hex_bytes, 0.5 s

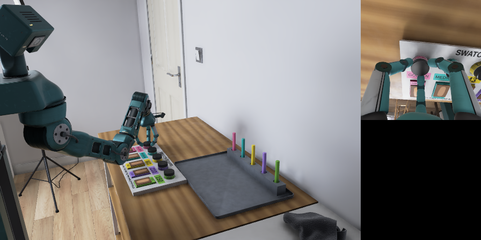R -189 572 1368, 0 100 0, -5 0 -100, 39, tips 0 -28 152, 22 13 152, -26 15 152. Base. Camera 618, -2 32 95, 100 6 0

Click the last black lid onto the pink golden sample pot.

80180341F7FD7FE77C7198006DB8039208AC80770888E803800800800
